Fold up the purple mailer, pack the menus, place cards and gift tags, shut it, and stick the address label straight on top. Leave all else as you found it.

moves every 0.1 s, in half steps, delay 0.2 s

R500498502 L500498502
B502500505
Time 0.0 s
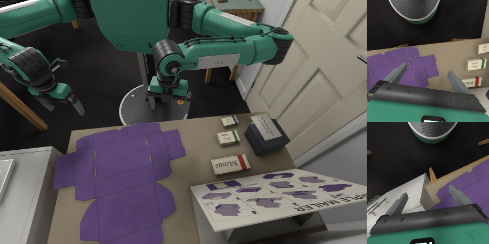C556 R394643353500600500599500485110e317598406 L492631349500600500599500486110e576588386

B507499518
B514499535
B521499550
B526499562
B528498567
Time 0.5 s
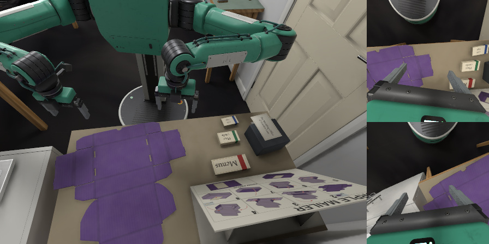C556 R403643346500600500600500492110e321598396 L500631349500600500600500493110e580588390

B528498568
B525498562
B521499552
B515499538
B508500520
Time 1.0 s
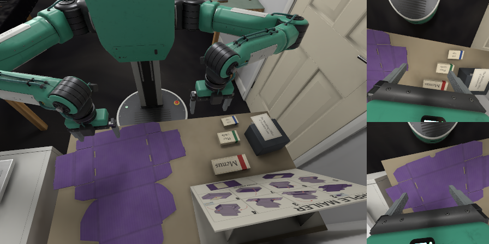C556 R438643323500600500599500517110e348598349 L532631350500600500598500519110e600588413

hold
hold
hold
hold
hold
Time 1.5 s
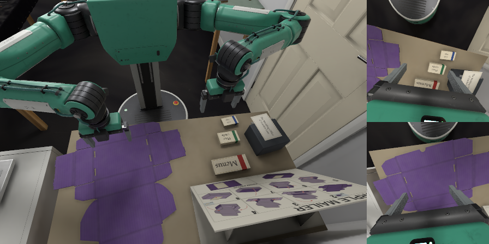C556 R443643321500600500598500520110e353598343 L536631352500600500598500522110e602588416

hold
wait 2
R499490502e503494499 L499490502e499494497
R499478502e503480499 L499478502e499480497
R499464502e503466499 L499464502e499466497
R499454502e503458499 L499452502e499458497
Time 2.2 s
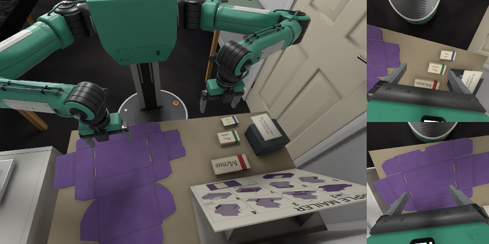C556 R443642321500600500598500520110e353596343 L536630352500600500598500522110e602586416

R499444502e503456499 L499444502e498456495
R499444502e503454499 L497444501e498454495
R499450502e503454499 L497450501e499454497
R497458501e503460499 L499458502e499458497
R499456502e503460499 L499456502e499458497
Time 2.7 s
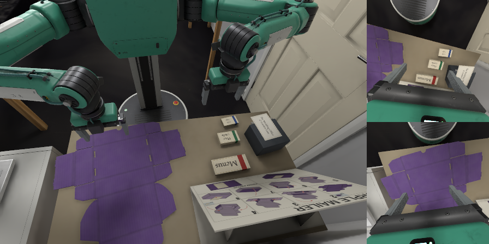C556 R443629321500600500598500520110e353584343 L536617352500600500598500522110e602574416

R499460502e503460499 L499458502e499460497
R499460502e503460499 L499458504e499462497
R497460503e503464499 L499460504e499462497
R499458504e503462499 L497458501e498460495
R499456502e503458499 L497456501e498458495
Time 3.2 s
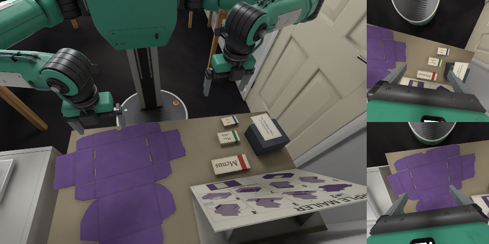C556 R443620321500600500598500520110e353575343 L536607352500600500598500522110e602565416

R499454502e503456499 L499454502e499456497
R499460502e503460499 L499460502e499460497
R499474502e503470499 L499472502e499468497
R497488501
R497496501
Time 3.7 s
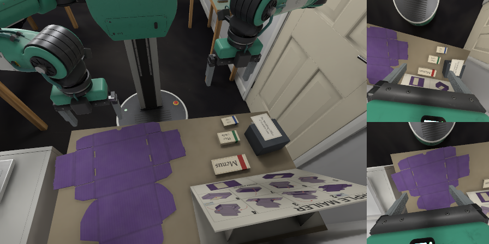C556 R443609321500600500598500520110e353564343 L536596352500600500598500522110e602554416

hold
hold
L499496504
E500501
E495512
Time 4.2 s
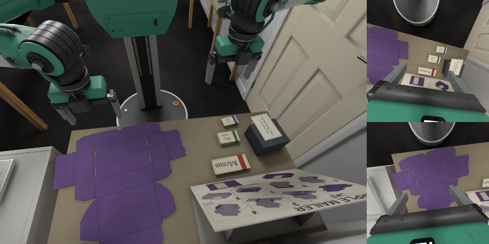C556 R443607321500600500598500520110e352562343 L536595351500600500598500522110e602552416

E488529
E483541
E485535
hold
hold
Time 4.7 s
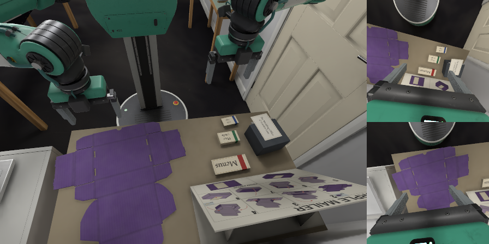C556 R443607321500600500598500520110e352562343 L536595352500600500598500522110e602552416

hold
hold
hold
hold
R473522506500496500460 L472528504500502500460
R445544510500494500460 L444558506500502500460
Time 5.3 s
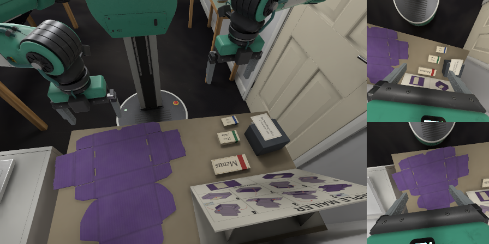C556 R443607321500600500598500520110e352562343 L536595352500600500598500522110e602552416

R428556509500492500460 L429574506500502500460
R428556509500492500460 L429570506500502500460
R432556511500492500460 L433570507500504500460
R436554512500492500460 L437570508500504500460e465526450
R434554511500490500471 L435572507500502500471e467526452
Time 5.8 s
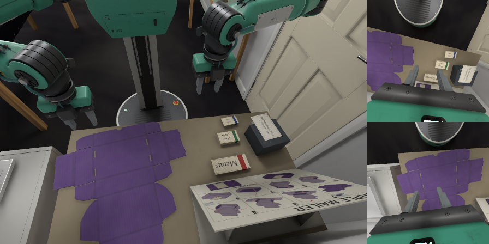C556 R426621323500600500596500527029e337569351 L519613352500600500598500519029e596559405

R434552511500492500500 L435570507499502502500
R434554511500492500500e452516542 L435570507499504502500
R434552509500492500500e454506542 L436568505
R434554511500492500500 L436572505500502500500
R436556512500492500500 L435572507500504500500
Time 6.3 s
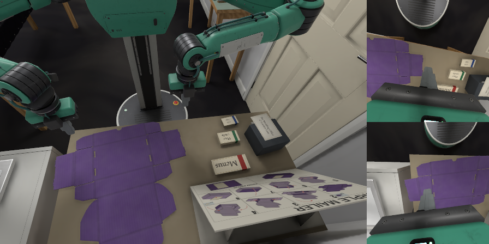C556 R409636325500600500594500535000e323573363 L502632353500600500599500517000e586567392

R436554510500492500500 L436570505
R440550511500492500500 L439564507
R462530507 L463542505498502499500
R486508504
hold
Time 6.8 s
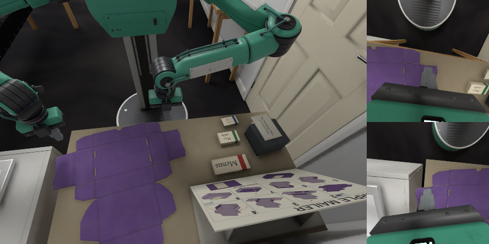C556 R393649327500600500591500541000e315575372 L487649354500600501599499515000e575577383

L503498503499500502500
hold
hold
R501496502 L501496502
hold
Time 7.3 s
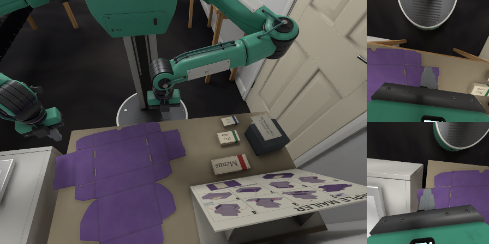C556 R393650327500600500591500541000e314576374 L487650354500600500599500514000e573578382

R503496503 L503496505
hold
L501498502
hold
R501512502 L499514502
R501540502 L499538502
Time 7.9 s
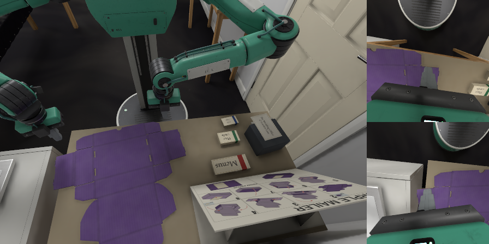C556 R393649327500600500591500541000e314576374 L487649354500600500599500514000e574578383

R501564502 L499560502
R501570502500498500500 L500564500e490530499
R503560503 L499558502
R505542504 L498542501
R506530506 L495530503
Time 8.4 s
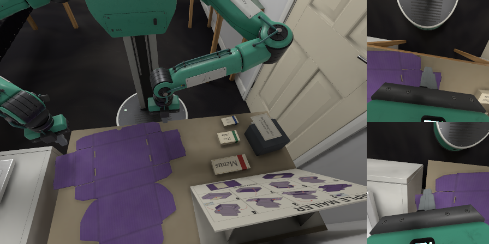C556 R393663327500600500591500542000e316581372 L486662354500600500599500514000e571585383

R507522504e509504490 L496520501
R505514504 L498514499
L499506502
hold
hold
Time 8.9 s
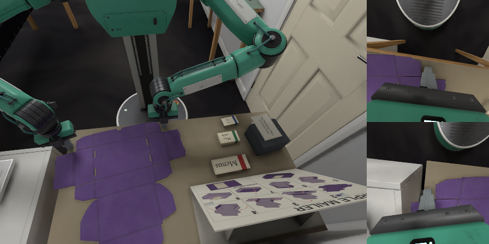C556 R394669328500600500591500542000e317582371 L485668354500600500599500514000e570588382

R511504504 L486502498
R519504506 L473502494
L475498494489500501500
R511504505 L489492496477500499500
L494488500466500500500
